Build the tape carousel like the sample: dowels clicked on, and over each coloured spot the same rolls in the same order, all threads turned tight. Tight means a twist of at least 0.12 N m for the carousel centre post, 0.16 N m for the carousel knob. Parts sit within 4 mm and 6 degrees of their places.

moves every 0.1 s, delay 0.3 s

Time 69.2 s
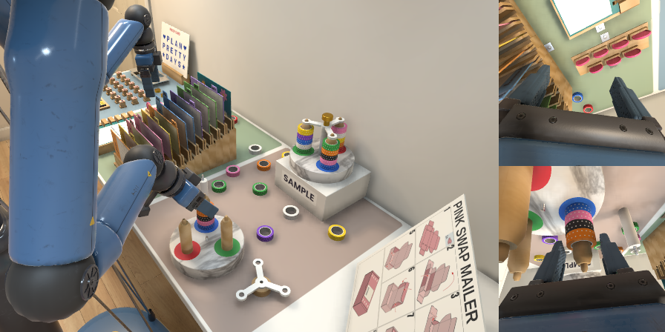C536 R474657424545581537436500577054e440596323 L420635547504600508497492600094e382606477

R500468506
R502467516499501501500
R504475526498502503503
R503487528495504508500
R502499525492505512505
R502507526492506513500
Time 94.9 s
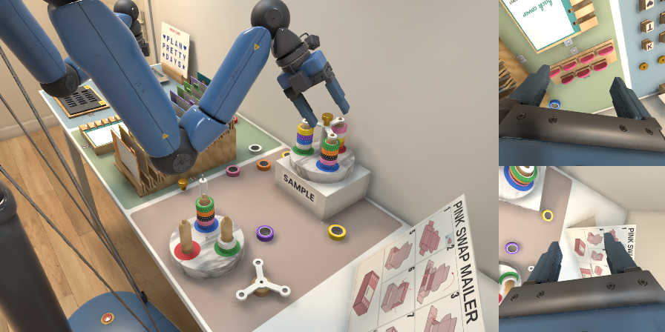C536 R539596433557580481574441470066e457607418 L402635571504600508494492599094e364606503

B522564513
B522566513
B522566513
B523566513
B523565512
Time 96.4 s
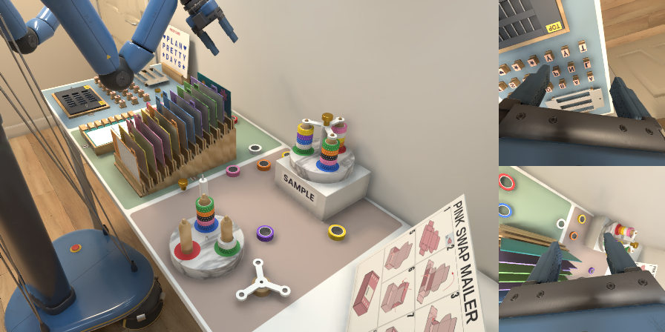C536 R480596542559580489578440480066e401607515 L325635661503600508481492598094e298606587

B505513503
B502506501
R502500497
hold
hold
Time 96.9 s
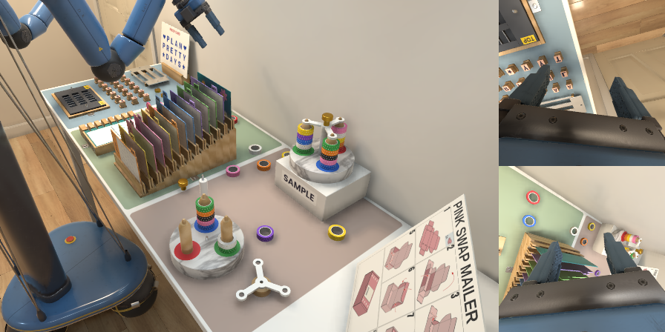C536 R471596555559580490578440481066e394607525 L315636671503600508479493597094e291606595

hold
hold
R498513502498500504500
R498529501496500508500
R499542500495500511500
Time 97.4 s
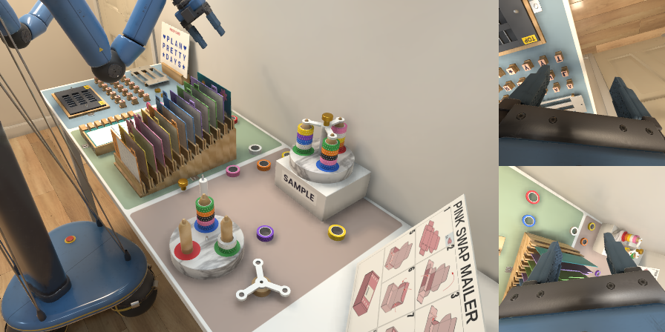C536 R472596553559580490578440481066e395607524 L316635670502600509479492597094e291606595

R499549500494500513500
R498551500493500514500
R498551501493500514500
R497551501493500514500
R497550502493500514500
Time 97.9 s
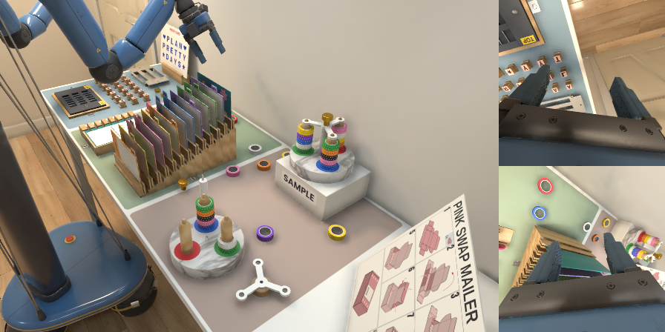C536 R471616554543588482588454486066e393607523 L316635671503600509479492597094e291606595

R497549501493500514500
R498548500494500515500
R498542500494500515500
R497536500493500515500
R497533501494500512500
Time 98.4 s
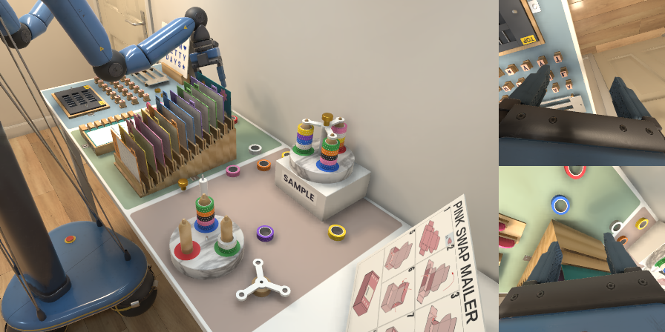C536 R470645555517593469597479490066e398605526 L316635671503600509479492597094e291606595

R498533501496500508500
R499533501498500504500
R500529501500500501500
R500517500
R500505500
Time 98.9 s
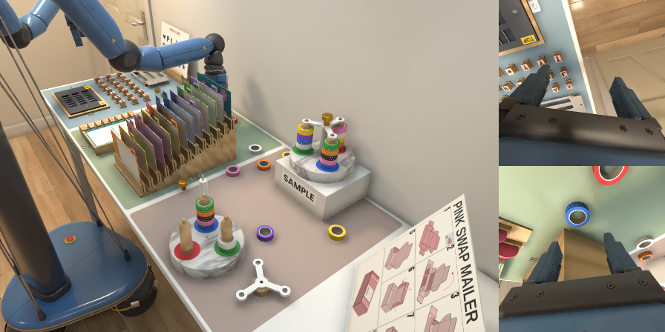C536 R469665555497591459600500491066e408600532 L316635671503600509479492597094e291606595

hold
hold
R500508500500500500493
R499516500500500500490
R499513500
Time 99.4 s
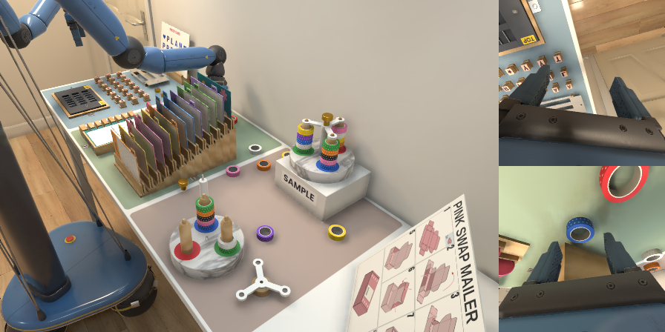C536 R469671555496591459600500491066e408599533 L316635671503600509479492597094e291606595

R500507500
R500503500
hold
hold
R500500500500500500483
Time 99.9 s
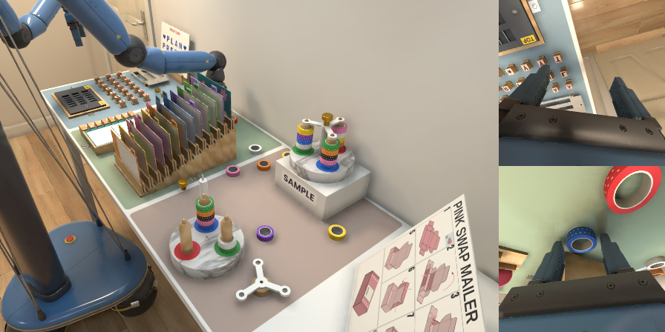C536 R469677555496591459600500491056e410598534 L316635671503600509479492597094e291606595

hold
hold
hold
hold
hold
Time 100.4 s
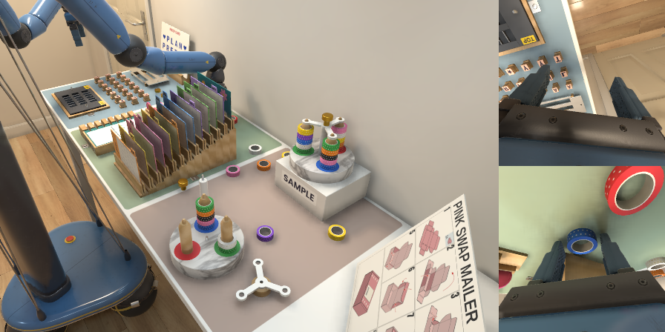C536 R469677555496591459600500491056e410598534 L316635671503600509479492597094e291606595

hold
R500500500
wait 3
R500484500
R501468499
R504459492
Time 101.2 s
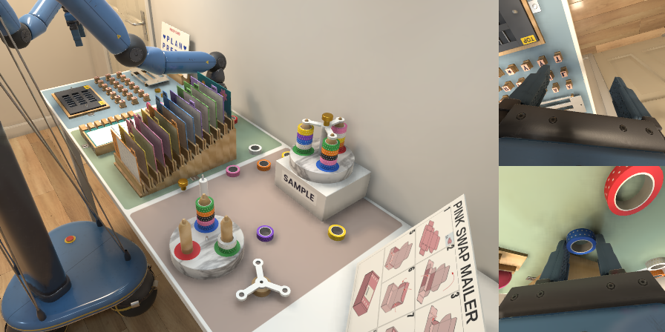C536 R469677555496591459600500491042e410598534 L316635671503600509479492597094e291606595

R510457484
R520466473500496500500
R529478463499493500500
R532488458499492501500
R533492457500493500500
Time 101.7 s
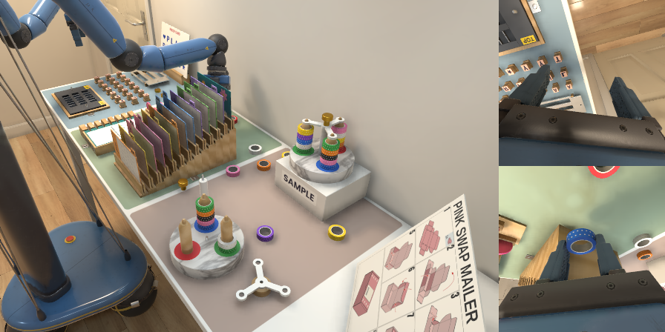C536 R474658549498592460600499494042e408601529 L315635671503600508479492597094e291606595

R533493457500493500500
R533492457499493500500
R533492458499493499500
R532493458500493499500
R532493457500493500500
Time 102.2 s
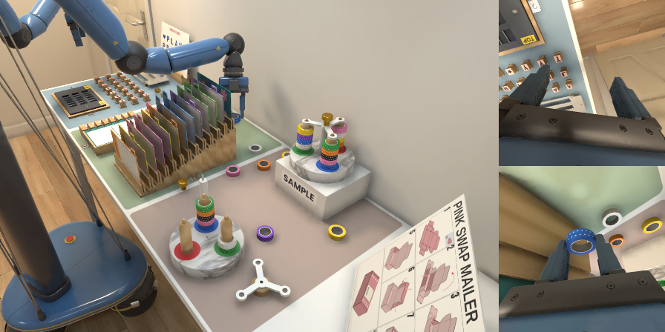C536 R492653525502591459600501507042e415599521 L316635671503600509479492597094e291606595

R532493457500493500500
R529493456500493499500
R525492454500493499500
R520491452500493500500
R514491451500492500500
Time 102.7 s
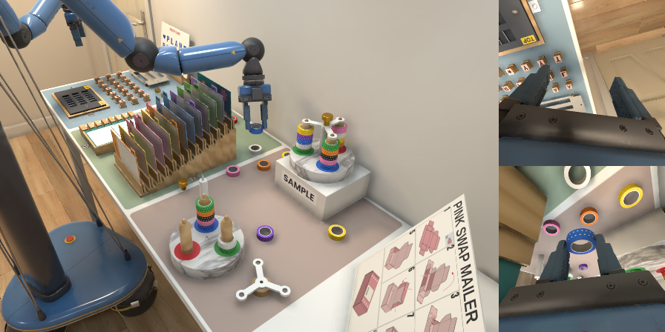C536 R509649501508591460598500521042e425594513 L316635671503600509479492597094e291606595

R507492449500492499500
R501492448499493499500
R494492448499493500500
R488492449500493500500
R483493450500493500500
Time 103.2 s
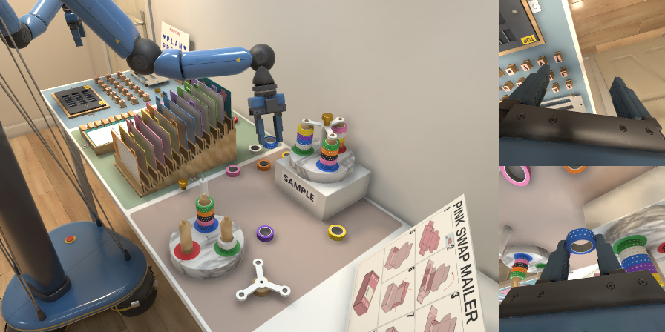C536 R516644473514591462594500534042e427592501 L316635671503600508479492597094e291606595

R480493451500493500500
R479493452499493500500
R479493453499493500500
R480493452500494500500
R479493452500494500500
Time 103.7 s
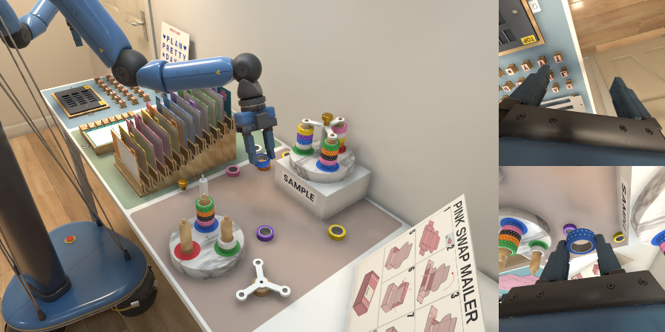C536 R506641445519591464588500547042e419597490 L316635671503600509479492597094e291606595

R479493452500493500500
R479494452500493500500
R480496453499493500500
R481500456499493500500
R486510467500495500500
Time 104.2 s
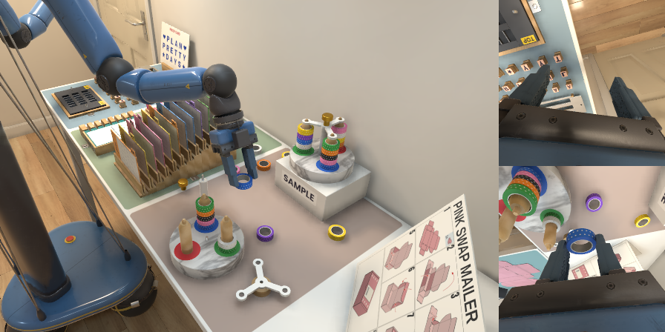C536 R495637419524591467581499558042e414597479 L316635671503600509479492597094e291606595

R491518480
R496514492
hold
hold
hold
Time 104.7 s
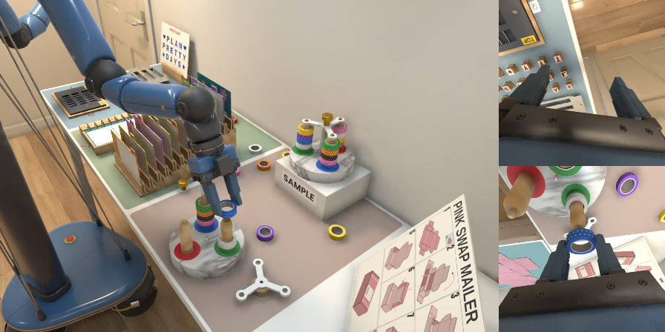C536 R488642403527591469577500564042e411596473 L316635671503600509479492597094e291606595

R499508499
R499517499
R500523499
R500526500
R500528500
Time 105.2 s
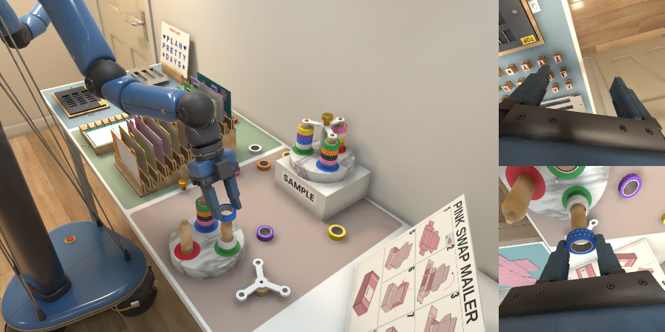C536 R488646403526591469577500564042e411596473 L316635671503600509479492597094e291606595

R500528500
R500519500
R499509500500500500512
R500503500
hold
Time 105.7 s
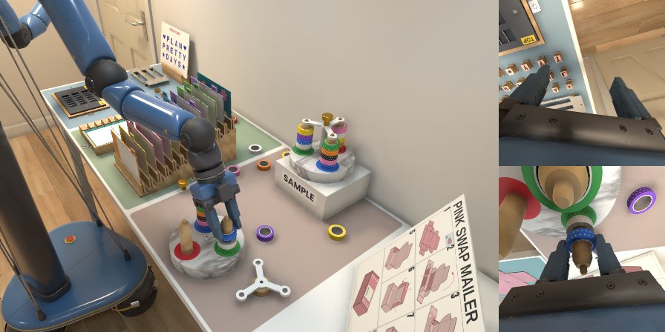C536 R488660403526591469577500564042e411595472 L316635671503600509479492597094e291606595

hold
hold
hold
hold
R499500500
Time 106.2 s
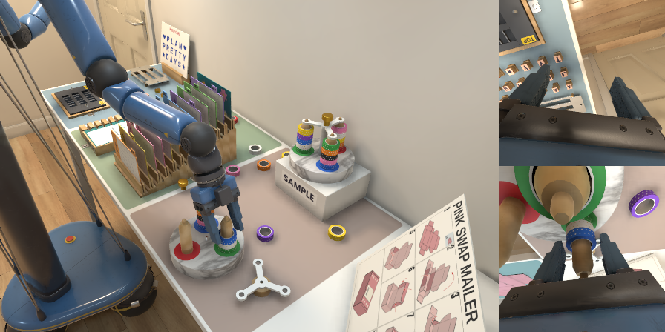C536 R488661403526591469577500564054e412595472 L316635671503600509479492597094e291606595

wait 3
R500483502
R501466505
R501463511502496503500
R501467518504491506503
R502471527505487508500
R504475535506486508504
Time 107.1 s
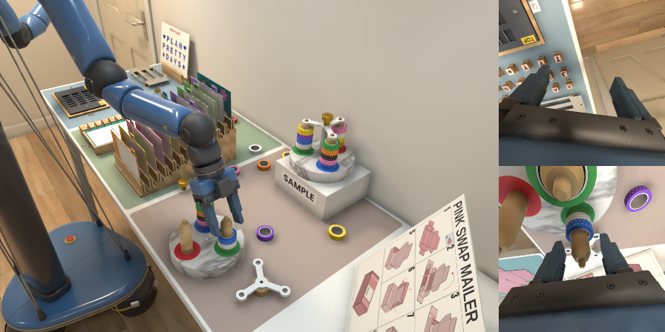C536 R488652405526592469576500565054e411596474 L316635671503600509479492597094e291606595

R507479542505489507500
R510482549502493504500
R512485551499499501500
R513486551497503498500
R513488551497505496500
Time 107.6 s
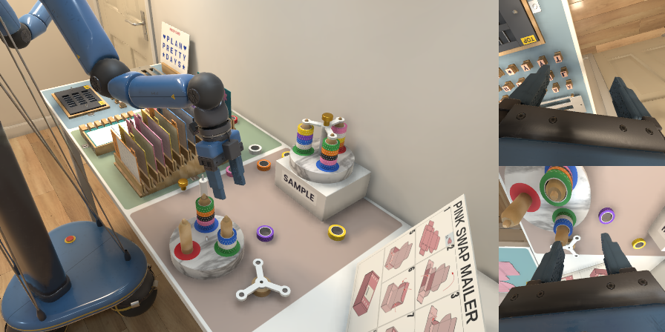C536 R490637423519596482561503579058e414597479 L316635671503600509479492597094e291606595

R514489551497505496503
R514490550497504497500
R514490549497504497500
R514490550497505497500
R514490550497505497500
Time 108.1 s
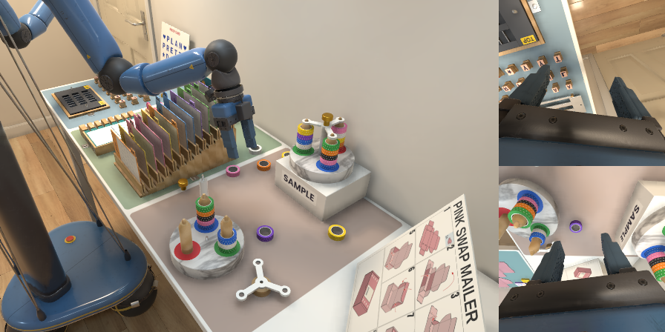C536 R498630452522594475566504575059e413601492 L316635671503600509479492597094e291606595

R514489550497504497500
R513490551497504497500
R510494551497504497500
R508498551497504497500
R503505552
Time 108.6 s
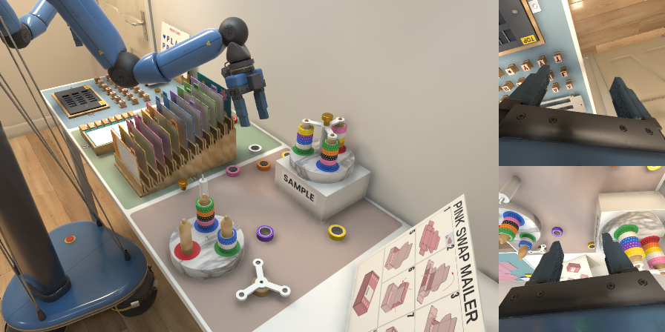C536 R506625479525591467573505569061e417600504 L316635671502600509479492597094e291606595

R498511552501499500503
R492518550503497502500
R488523548505496503500
R485527546505495503500
R484529544505495503500
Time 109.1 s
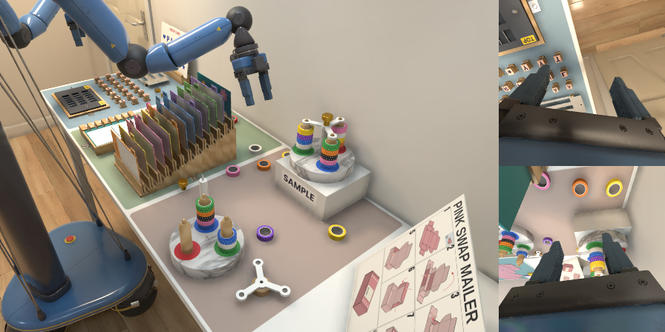C536 R508627508526589464575505566061e417599515 L316635671502600509479492597094e291606595

R483530543504495504500
R483529543504495503500
R484529544505495503500
R483529544505495503500
R483529543505495503500
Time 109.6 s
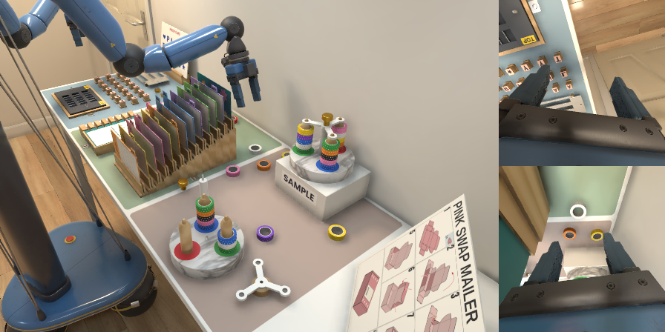C536 R499643533523593473569504573064e411601522 L316635671503600509479492597094e291606595

R483529543505495504503
R483529543505495504500
R484529541505495504500
R487529532504496502500
R492525521
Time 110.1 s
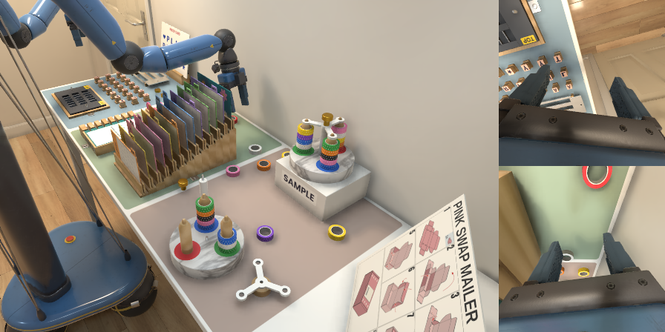C536 R490659558519597483561502579064e409600528 L316635671503600509479492597094e291606595

R496514510
R499504502
hold
hold
hold
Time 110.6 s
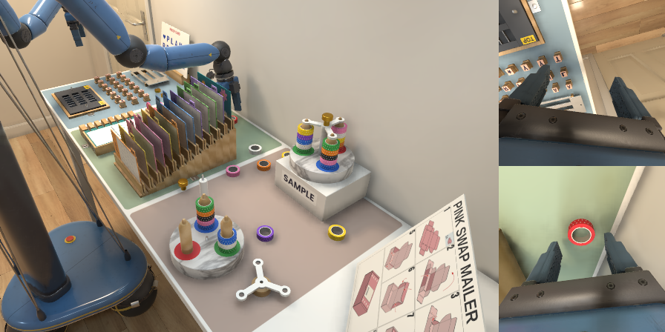C536 R485671571517598488558500582067e410598533 L316635671503600508479492597094e291606595

hold
R501499500
hold
hold
hold
R500508500500500500492
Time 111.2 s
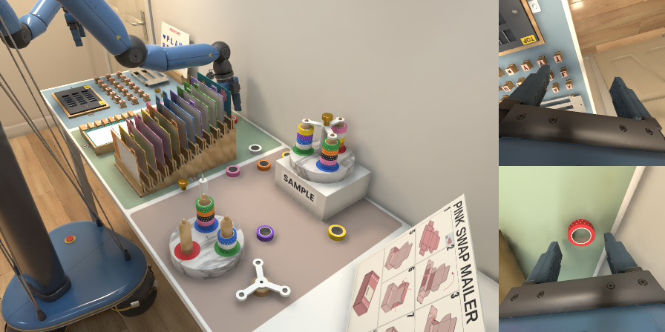C536 R485671571517598488558500582067e410598533 L316635671503600508479492597094e291606595

R499515500500500500489
R499513500
R500507501
R500503501
hold
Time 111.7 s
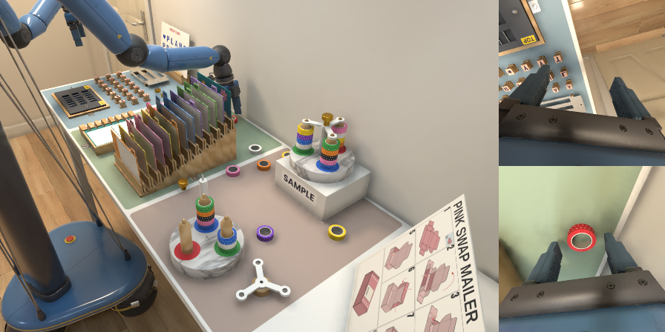C536 R485676570517598488558500582065e411598533 L316635671503600509479492597094e291606595

hold
R500500499500500501483
hold
R500501500500500500500
hold
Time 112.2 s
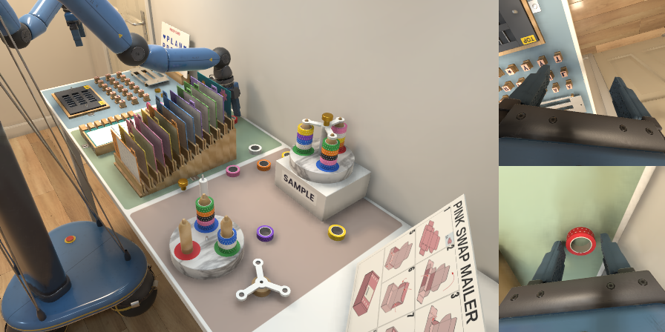C536 R485677571517598488558500582044e412597534 L316635671503600509479492597094e291606595

R499501500500500500495
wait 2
R500486499
R500469500
R500456500
R499449500
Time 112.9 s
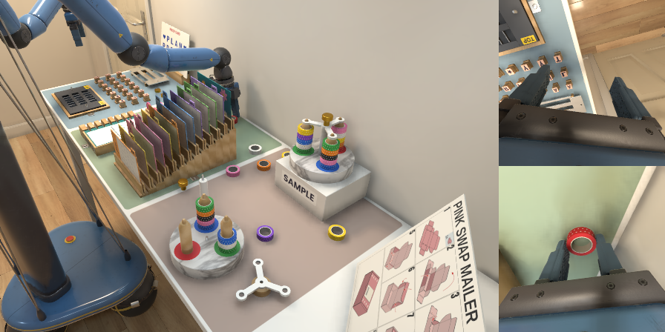C536 R485676571517598488558500582043e411598533 L316635671503600509479492597094e291606595

R499446499
R500445500
R501445500
R503448497
R508458484499502500500
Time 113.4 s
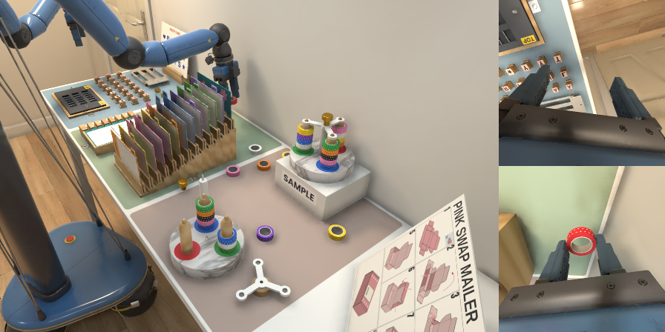C536 R485650571517598488558500582043e410599532 L316635671503600509479492597094e291606595

R513470470500503500500
R518487459500504501500
R521498452500504501500
R521503449500504500500
R520504449500505500500
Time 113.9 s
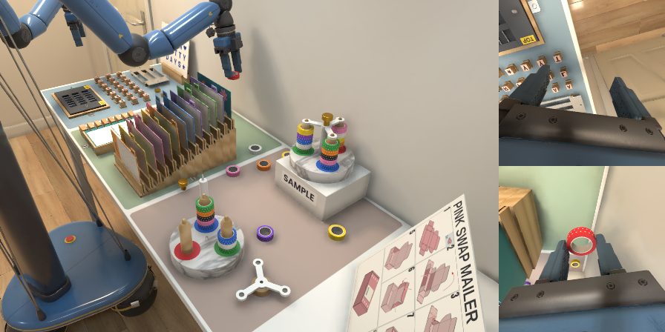C536 R489628562517598488560500580043e415597530 L316635671503600508479492597094e291606595

R517504450500505500500
R515503449500504500500
R513503448499504500500
R511502447499504500500
R508503447500504500500
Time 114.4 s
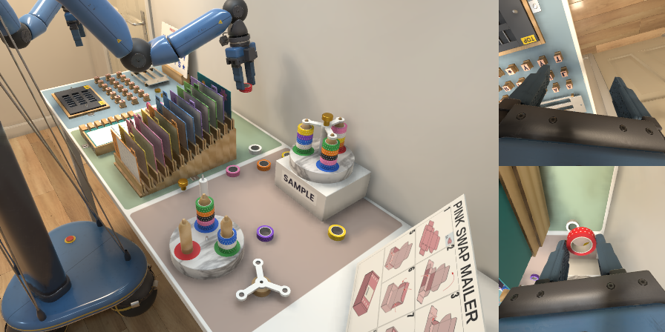C536 R500630534514598487567500575043e419597518 L316635671503600509479492597094e291606595

R505503446500505500500
R503503446500505500500
R501503446500504500500
R498503446500504500500
R496502446499505500500
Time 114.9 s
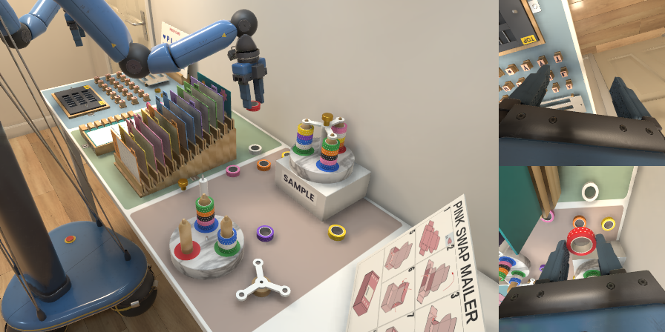C536 R504632504513598486573500569043e420597507 L316635671503600509479492597094e291606595

R493503447499505500500
R491503447499505500500
R488503447500504500500
R486502448500504499500
R484503449500505499500
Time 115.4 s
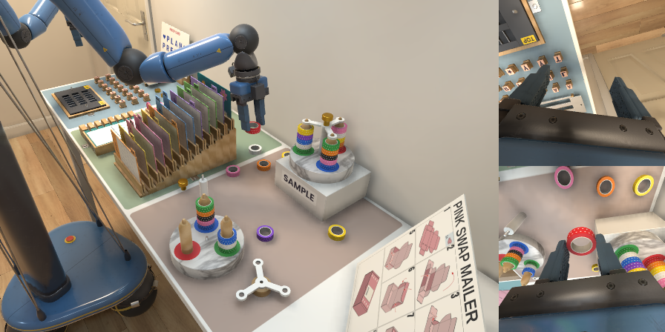C536 R502633474511598485578500562043e419597496 L316635671503600508479492597094e291606595

R482503449499505500500
R479502450499504500500
R477502451499504500500
R475503452499505500500
R473503453499505500500
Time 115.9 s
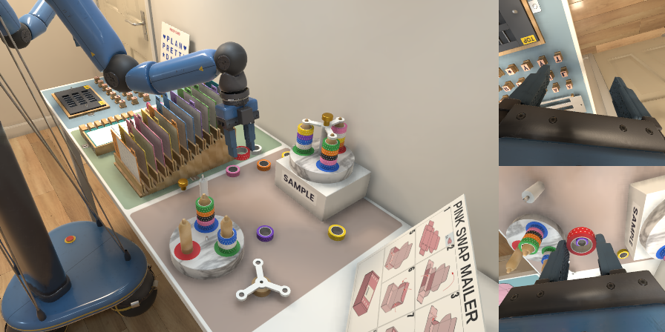C536 R493635445511598484583500555043e415598485 L316635671503600509479492597094e291606595

R470503455500504500500
R469503456500505500500
R468503456499505500500
R469504457499505500500
R475509466499504500500
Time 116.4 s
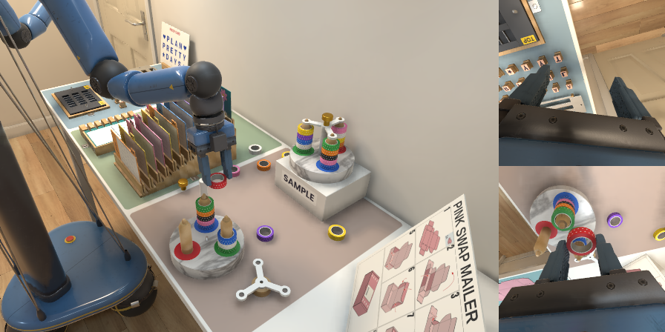C536 R478637419510598483588500548043e410598475 L316635671503600509479492597094e291606595

R482513476
R491510487
hold
hold
R500499501
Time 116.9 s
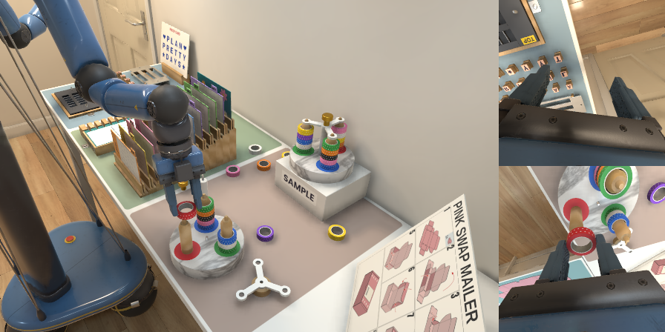C536 R464642401509598481591500542043e405597469 L316635671503600509479492597094e291606595

R499501501
R499507500
R499515500
R499521501
R500524501
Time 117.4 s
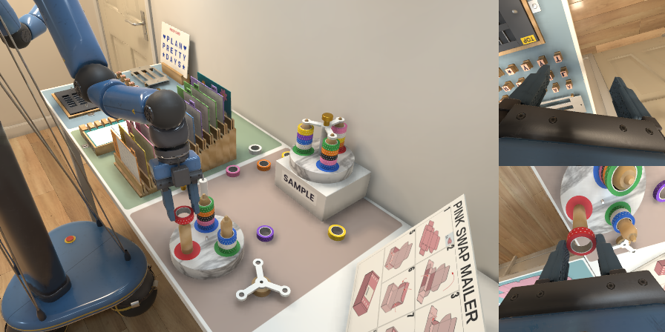C536 R464643401509598481591500542043e405597470 L316635671503600509479492597094e291606595

R500529500
R500532500
R500531500
R500527500
R500518500
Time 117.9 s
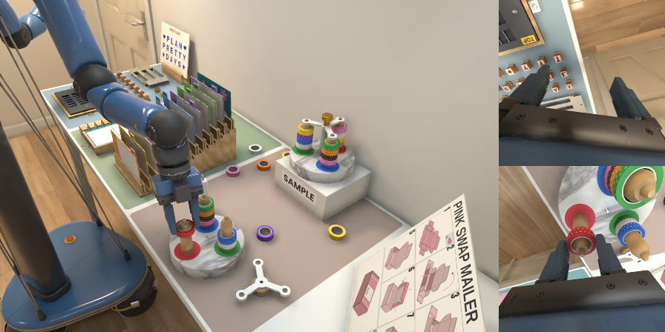C536 R464656401508598481591500542043e405598470 L316635671503600509479492597094e291606595

R500509500500501500511
R500503500
R500501500
hold
hold
